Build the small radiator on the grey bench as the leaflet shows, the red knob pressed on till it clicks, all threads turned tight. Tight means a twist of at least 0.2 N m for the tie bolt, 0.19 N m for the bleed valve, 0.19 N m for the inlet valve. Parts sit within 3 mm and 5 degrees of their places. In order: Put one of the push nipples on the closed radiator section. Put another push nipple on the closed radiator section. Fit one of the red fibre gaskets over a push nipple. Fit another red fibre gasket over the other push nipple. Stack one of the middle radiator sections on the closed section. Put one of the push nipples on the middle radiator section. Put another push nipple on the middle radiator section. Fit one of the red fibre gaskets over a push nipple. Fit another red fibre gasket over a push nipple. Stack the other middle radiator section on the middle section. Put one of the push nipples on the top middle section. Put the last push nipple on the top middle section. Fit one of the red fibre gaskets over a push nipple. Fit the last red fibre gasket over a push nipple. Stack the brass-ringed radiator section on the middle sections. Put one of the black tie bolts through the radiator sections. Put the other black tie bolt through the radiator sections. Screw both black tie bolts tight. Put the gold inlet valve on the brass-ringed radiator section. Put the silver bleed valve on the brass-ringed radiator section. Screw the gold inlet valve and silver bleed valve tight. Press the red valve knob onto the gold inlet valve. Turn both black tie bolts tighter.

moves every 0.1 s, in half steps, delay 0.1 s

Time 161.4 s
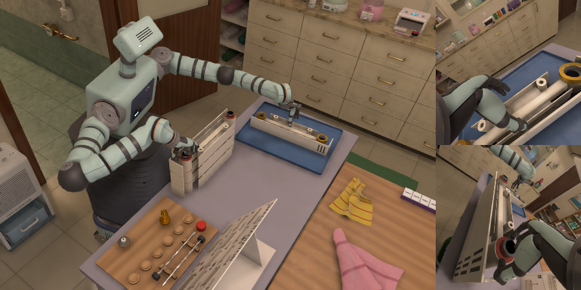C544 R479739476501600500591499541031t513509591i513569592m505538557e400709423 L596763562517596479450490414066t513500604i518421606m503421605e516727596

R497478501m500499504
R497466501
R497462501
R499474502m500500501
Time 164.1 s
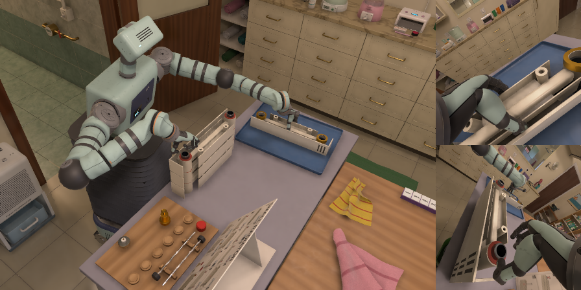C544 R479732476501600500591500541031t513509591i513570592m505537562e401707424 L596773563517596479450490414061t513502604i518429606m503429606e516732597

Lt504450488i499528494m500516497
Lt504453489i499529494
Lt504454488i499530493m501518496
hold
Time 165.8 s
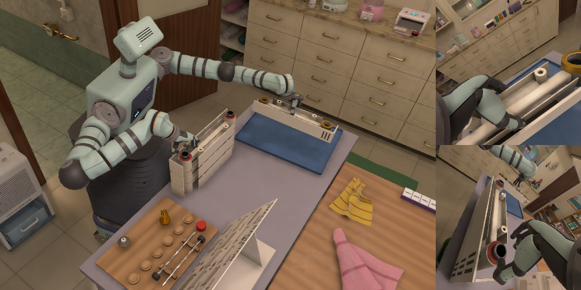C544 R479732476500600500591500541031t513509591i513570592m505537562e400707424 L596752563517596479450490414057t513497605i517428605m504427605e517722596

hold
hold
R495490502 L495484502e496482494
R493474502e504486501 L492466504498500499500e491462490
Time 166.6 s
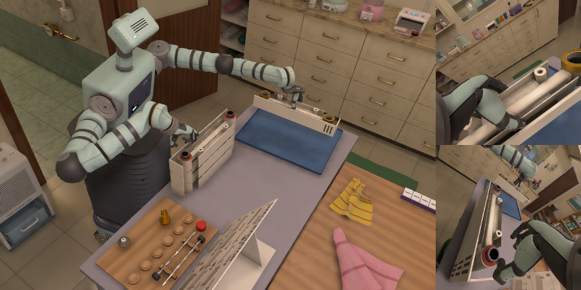C544 R478724477501600500591499541031t513509591i513570592m505537562e400700424 L596742563518596478450490414057t513497605i517428605m504427605e514712594

R504490499 L497492501
hold
R499500502
hold
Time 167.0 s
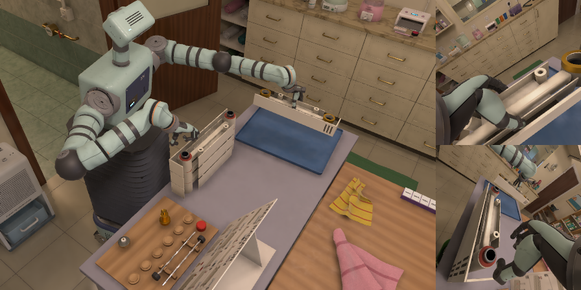C544 R479722476500600500591500541031t513509591i513570592m505537562e400698425 L596742562517596478450490414057t513497605i517428605m504427605e511706589

hold
R486492484500514500500 L465468490500510500500
R482490468500528500500 L439448474500520500500
R479488463500534500500 L434450472498528499500
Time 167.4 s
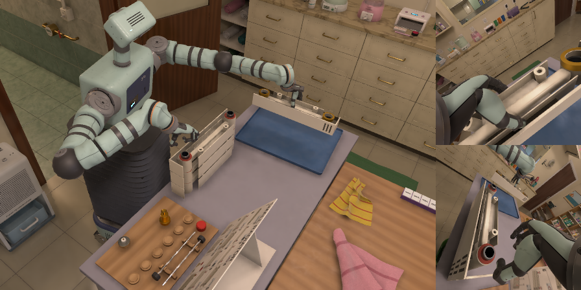C544 R478722473500600500594500534031t513509591i513570592m505537562e398697425 L593739560516596478446490417057t513497605i517428605m504427605e512707593

R480488461498536499500 L440460472497532501500
R483490460498536499500 L439468467499534502500e502508530
R483492458500534500500 L435470464499536502500e501506526
R483490460500534500500 L426470458499536502500e500508519
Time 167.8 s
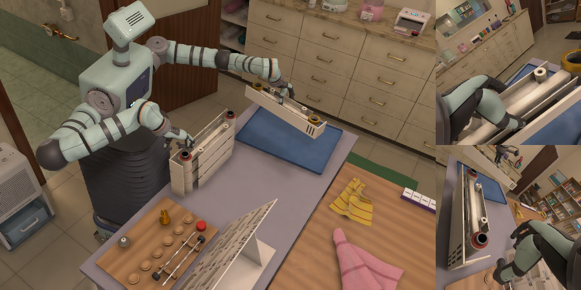C544 R475720464500600500600500508031t513509591i513570592m505537562e388690427 L579732553511596474427490432057t513497605i517428605m504427605e513712603

R481488459500534500500 L420468456499536502500t503455488m500518496e500504513
R481488459500528500500 L420466456499538502500e500498506
R482490462498518499500 L421466454499536502500e500496500
R487492476498510499500 L421466454499536502500e500494494
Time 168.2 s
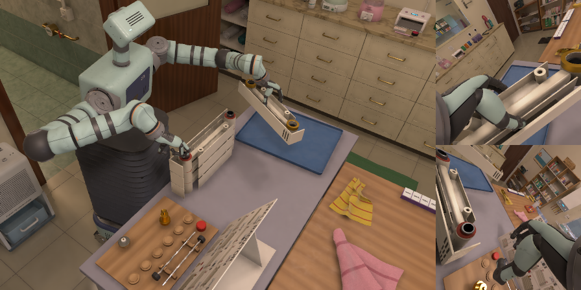C544 R471718455500600500599500485031t513509591i513570592m505537562e380684430 L562726543504596473411491455057t513497605i517428605m503427605e513713607

R492496493 L421468454499536502500e500492487
L423466455499536502500e500488489
L423466455499536502500e500490483
L421466454499536502500
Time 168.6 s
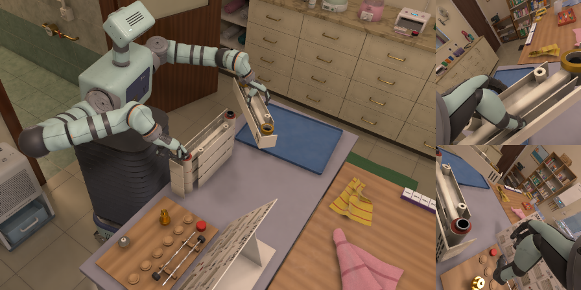C544 R470718453500600500598500482031t513509591i513570592m505537562e377682432 L545721532496596473402491481057t512497605i516428605m503427605e514711606

L419466454499536502500
L420466456499538502500
L422466457497536501500
L424470458497536501500e493500459
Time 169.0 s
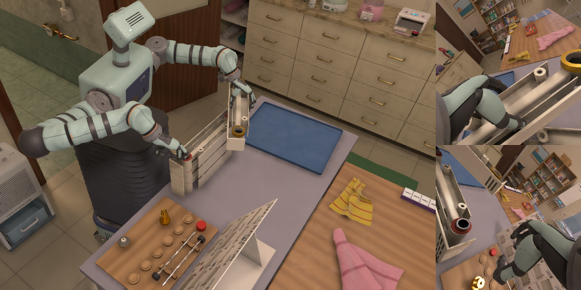C544 R470718453500600500598500482031t513509591i513570592m505537562e377682432 L528715522489596475401491508057t512497605i516428605m503427605e513708601

L430472460499536502500
L438476465499536502500
L443482469500536500500
L443496469500534500500
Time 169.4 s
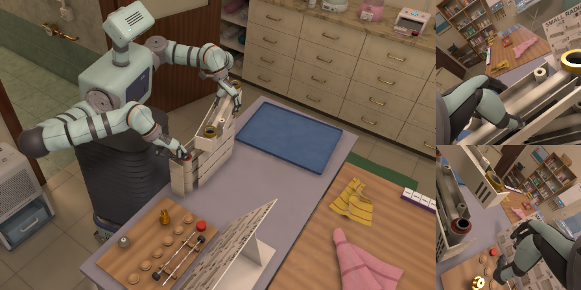C544 R470718452500600500598500482031t513509591i513570592m505537562e377682431 L513711512482596479407490535057t512497604i516428605m503427605e512707593

L439512467499532502500e487536459
L452528474499526502500t503455489i501530494
L469536485500518500500
L484522496
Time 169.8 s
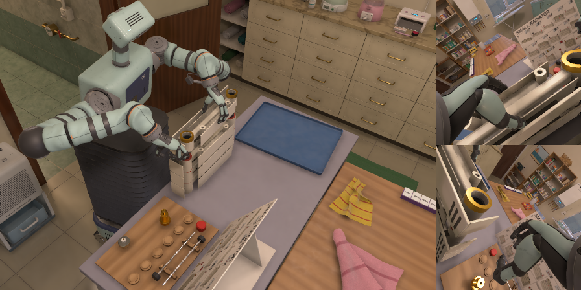C544 R470718452500600500598500482031t513509591i513570592m505537562e377682431 L502717506478596484417490555057t512497605i518428606m503427605e509714585

L495504502499502502500
hold
hold
hold
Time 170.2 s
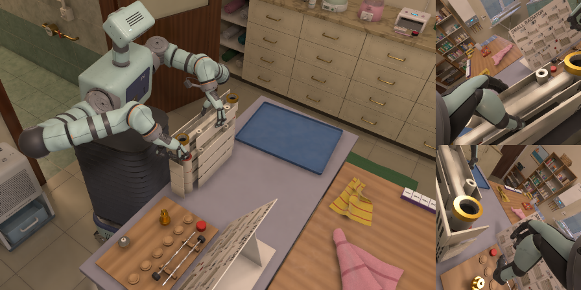C544 R470718453500600500598500482031t513509591i513570592m505537562e377682431 L501720505477596484418490557057t511497604i519428606m504427605e508718584

hold
L500492506
Lt506455488
L500492506
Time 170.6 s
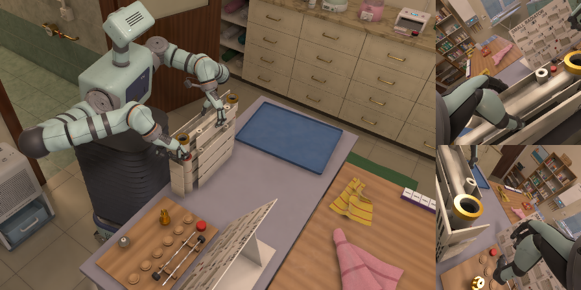C544 R470718452500600500598500482031t513509591i513570592m505537562e377682431 L501719505477596484418490557057t511497604i519428606m504427605e509718584

hold
hold
hold
L500494500497500503500
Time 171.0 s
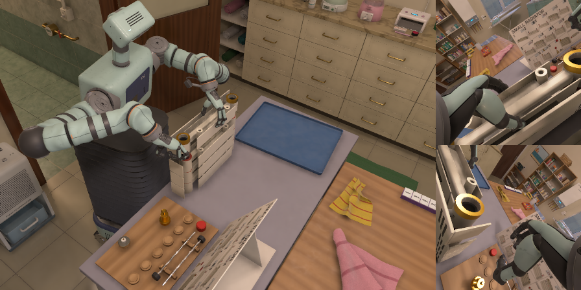C544 R470718453500600500598500482031t513509591i513570592m505537562e377682431 L501719506477596484418490556057t511497604i519428606m504427605e509718585

L503496499496498505500t506455488
L502500501497498503500
L499502502
L497502503
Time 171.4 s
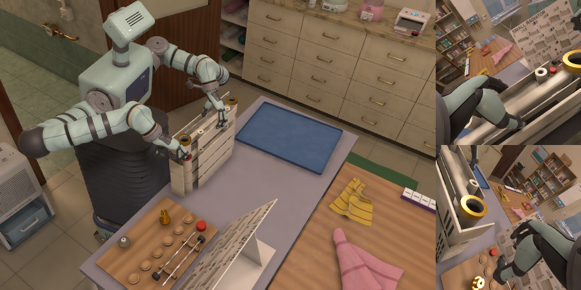C544 R470718453500600500598500482031t513509591i513570592m505537562e377682431 L502721505475595482418490556057t513497605i519428606m504427605e508720585

L497504503
L499504504e495518496
L499504504e495518496
L497504503
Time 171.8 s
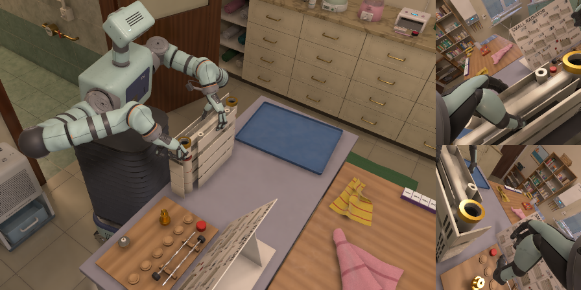C544 R470718453500600500598500482031t513509591i513570592m505537562e377682431 L502723505475595481418490556057t513497605i519428606m504427605e508723584

L499504504
L498502506t506455488i498530493
L498502506
L499504504
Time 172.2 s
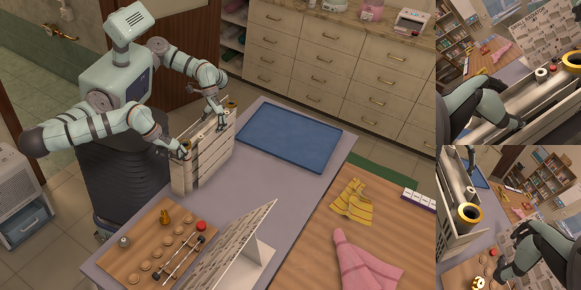C544 R470718453500600500598500482031t513509591i513570592m505537562e377682431 L502726505476595482418490556057t513497605i518428606m503427605e507725585

L497504503
hold
L499494504
hold
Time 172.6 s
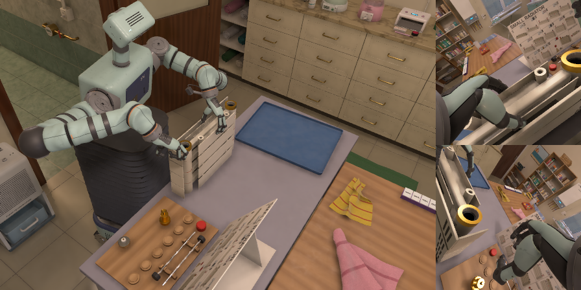C544 R470718453500600500598500482031t513509591i513570592m505537562e377682431 L502727505476595482418490556057t513497605i517428606m503427605e507727585

hold
Lt504463493i500525496m500515498
L499498502t501486500i500510500m500506500
Lt500501500i500499500m500499500
R497498503 L501496503t500501500m500499500
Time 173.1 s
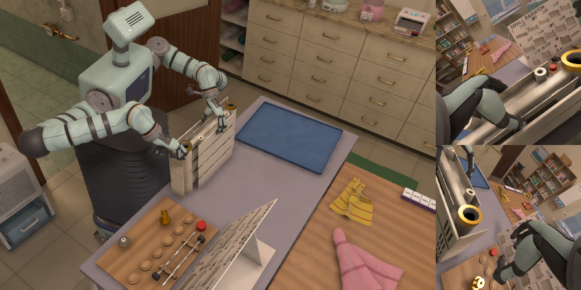C544 R470718453500600500598500482031t513509591i513570592m505537562e377682431 L502727505476595481418490556059t513498605i518427606m503426606e507727585

L502496501t500501500i500498500m500498500
L499492502t500501500i500498500m500498500
L499482504t500504500i500495500m500495500
L499472504t501503500i500496500m500497500
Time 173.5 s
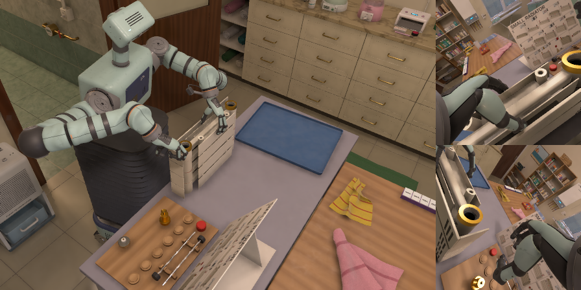C544 R470718453500600500598500482031t513509591i513570592m505537562e377682431 L502727504475595482418490556063t513500604i517425606m503424606e507727585

L499458504t500501500
L497450503t500499500e503462491
L497464503t500498500
hold
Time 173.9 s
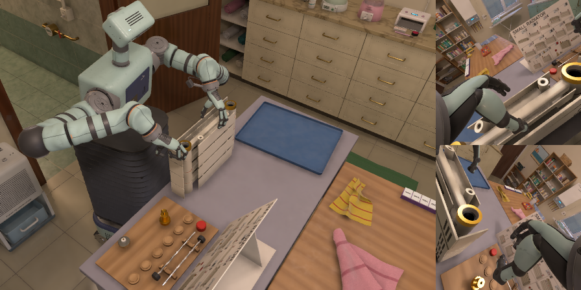C544 R470718453500600500598500482031t513509591i513570592m505537562e377682431 L502718504475595482418490556068t513502604i518421606m503422606e508720584

hold
hold
hold
hold
R497492503 L497492503e501490503
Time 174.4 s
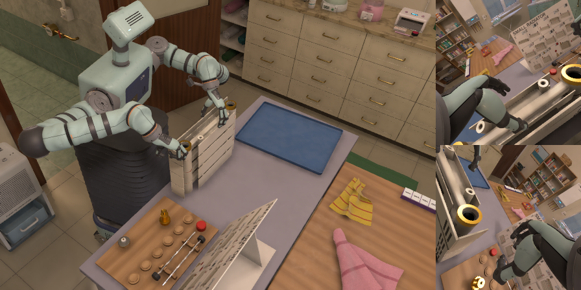C544 R470718453500600500598500482031t513509591i513570592m505537562e377682431 L502718504475595482418489556067t513501604i518421606m503422606e508719584

R497482503e506498496 L497484503e506460519
R497470503e506490494 L497472503e506432530
R496462505e505480493 L496460505499500497500e500420530
R496454505e507476492 L496452505e495418526
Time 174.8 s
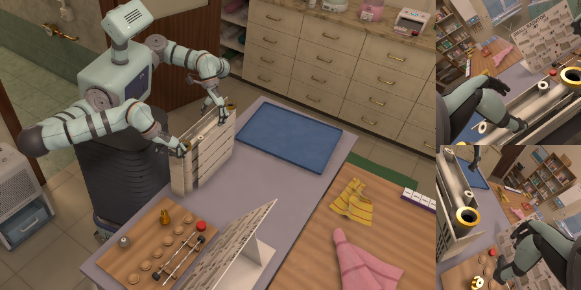C544 R470715453500600500598500482031t513509591i513570592m505537562e377680431 L502715504475595482418489556067t513501604i518421606m503422606e509710587

R497446503e509476493 L499444504e492414523
R497448501e509478493 L499448502e490424516
R499456502e508476495 L499456502e490440511
R501458503e508474496 L499460502e490446511
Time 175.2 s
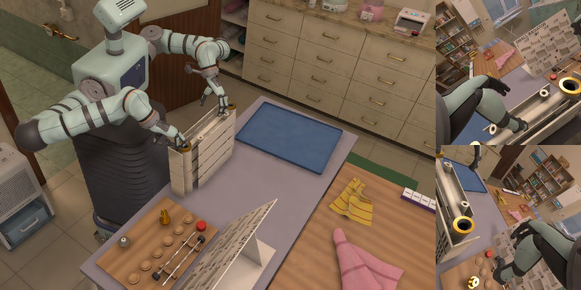C544 R469704453501600500598499482031t513509591i513570592m505537562e378674430 L501703505477595482418491556067t513501604i518421606m503422606e508691592

R501460504e505474498 L501462504e490450509
R499464504e505476498 L501464504e491454507
R499460502e503474497 L499460504e490450505
R499456502e504468499 L497456503e490446505
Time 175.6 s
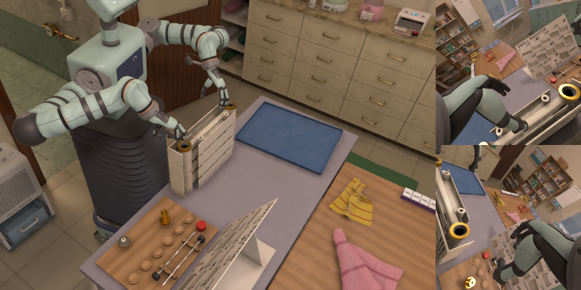C544 R470696453500600500598500482031t513509591i513570592m505537562e379668430 L502695505476595481418490556067t513501604i518421606m503422606e506679595

R499464504e503470499 L499462502e492456504
R499468504e503474499 L501468503e492460504
R499464502e504472499 L499464504e492456504
R499460502e504470499 L499462504e492454504
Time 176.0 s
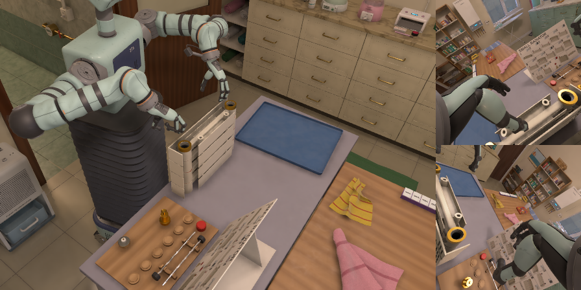C544 R470688453500600500598500482031t513509591i513570592m505537562e380661430 L502687504476595481418490556067t513501604i518421606m503422606e504668596

R499460504e503468499 L499462504e492452504
R499460504e503464499 L499460504e492450504
R499456504e504460501 L499456502499500502500e492444504
R499462502e504464501 L499462502e493450502
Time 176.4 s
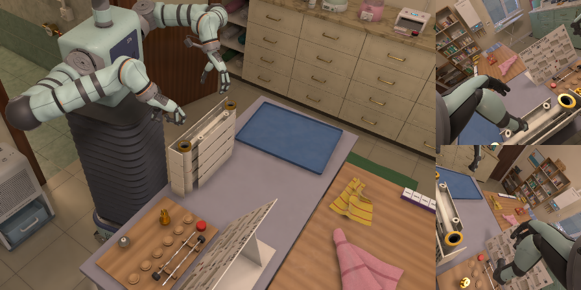C544 R470679453500600500598500482031t513509591i513570592m505537562e380653430 L502679504476595481418491556067t513501604i518421606m503422606e502656597

R499470502e503470499 L501470504e495458502
R501476503e501470498 L501476504500500500500e497460503
Re502480501 Le499472504
hold
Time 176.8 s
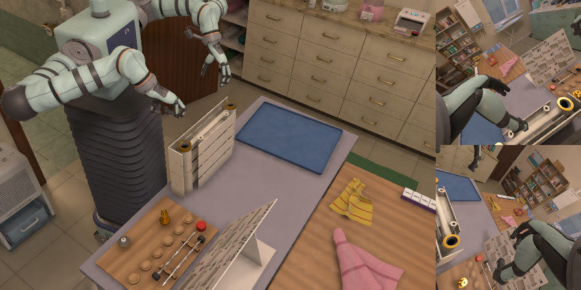C544 R470673453500600500598500482031t513509591i513570592m505537562e380645430 L502672504476595482418490556067t513501604i518421606m503422606e501646599

hold
L499492502
hold
hold
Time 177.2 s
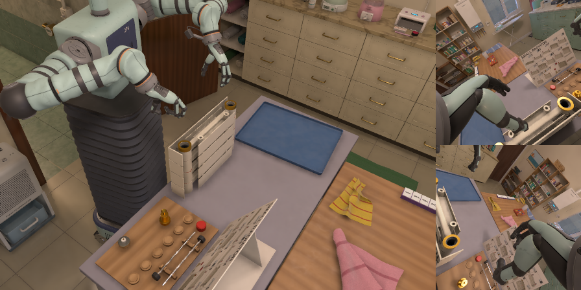C544 R470673453500600500598500482031t513509591i513570592m505537562e380644430 L502672504475595482418490556067t513501604i518421606m503422606e501645599

Rt500500501i500501502
Rt501496507i499506508
Rt502489512i499513512
Rt501483511i501514510
Rt500485506i502510505
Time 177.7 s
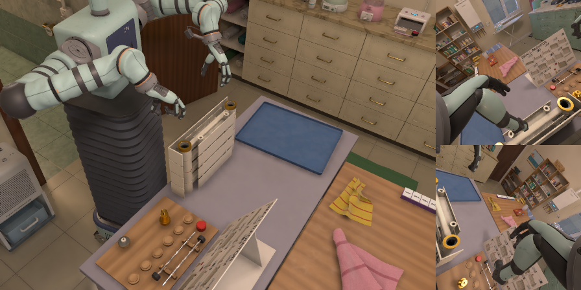C544 R470673453500600500598500482039t514505597i511577600m505537562e380644430 L502672504475595482418490556067t513501604i518421606m503422606e501644599

Ri501506500
Rt498496500
hold
Ri500501500
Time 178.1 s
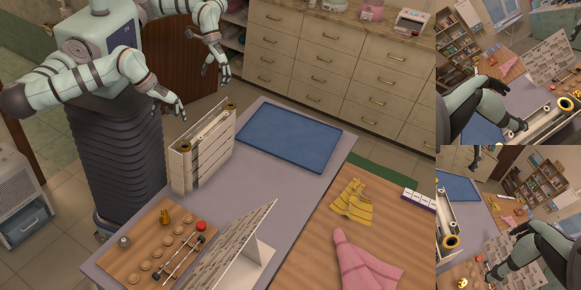C544 R470673453500600500598500482059t514490604i513588604m505537562e380644430 L502672504475595482418490556067t513501604i518421606m503422606e501644599

hold
hold
hold
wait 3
R495530479497504501500t500508501i500491501 L494514540502514494500
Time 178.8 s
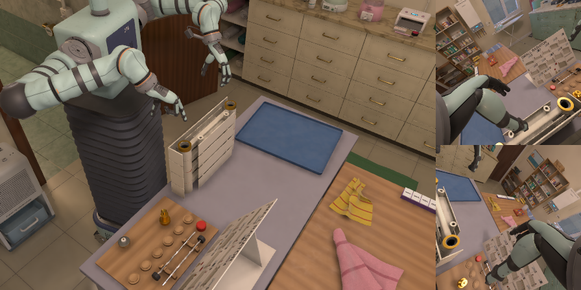C544 R470673453500600500598500482060t513490603i513589604m505537562e380644430 L502672504475595482418490556067t513501604i518421606m503422606e501644599

R492566452495508502500t500514501i500486501 L491532578502528488500
R492576446493510502500t500515501i500485501 L491538590502532488500
R492574446493510502500t500512500i500487500 L490536592504534489500
R491574443492510504500t500512500i500488500 L491538590504534489500
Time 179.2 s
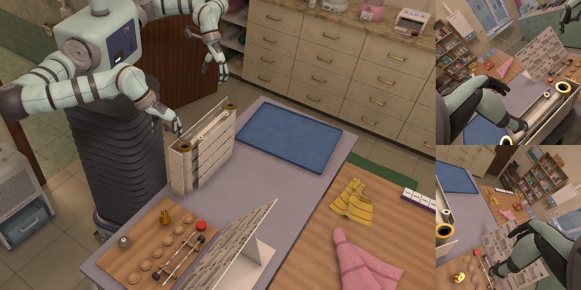C544 R469685444499600497597500477042t513502605i513576605m505537562e375646430 L501678517480597486428495569067t513501604i518421606m503422606e503650612

R491576442492510504500t500506500i500494500 L491540588504534489500
R493576442493510502500t500505500i500495500 L490540588504534489500
R493576442493510502500t500503500 L489538590504532489500
R491576443493512502500 L489538590505532487500
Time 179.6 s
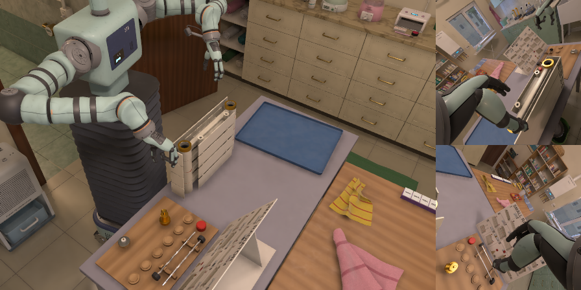C544 R468702430496600493595501470028t513511605i513566605m505537562e374650429 L500687537486599493447499585067t513501604i518421606m503422606e501659632

R491574443493512502500t500501500i500498500 L489538590505534487500e462534586
R493576444493510502500t500505499i500493499m500500499 L489540590504534489500
R494576445493510502500t500502500i500498500m499500500 L490540588504532489500
R493576442493510502500t500501500i500502500m500500501 L492534580503526491500
